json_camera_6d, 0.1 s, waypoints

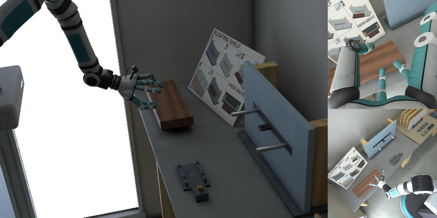R -31 -50 1929, 93 31 18, -34 93 15, 65, tips 0 -43 147, 112 -36 130, 23 32 147, -23 32 147, -111 -36 131. Base. Camera 1002, -9 -88 -46
{"arm": {"position": [-0.031, -0.050, 1.929], "rotation": [0.119, 0.203, -0.972, -0.339, 0.928, 0.152], "gripper": 0.065, "thumb": [0.000, -0.043, 0.147], "index": [0.112, -0.036, 0.130], "middle": [0.023, 0.032, 0.147], "ring": [-0.023, 0.032, 0.147], "little": [-0.111, -0.036, 0.131]}, "base": [0.000, 0.000, 0.000]}

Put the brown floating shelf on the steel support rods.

{"arm": {"position": [-0.088, -0.058, 2.001], "rotation": [-0.009, 0.362, -0.932, -0.266, 0.898, 0.351], "gripper": 0.062, "thumb": [0.000, -0.039, 0.147], "index": [0.113, -0.036, 0.129], "middle": [0.023, 0.031, 0.147], "ring": [-0.023, 0.031, 0.147], "little": [-0.114, -0.037, 0.128]}, "base": [0.000, 0.000, 0.000]}
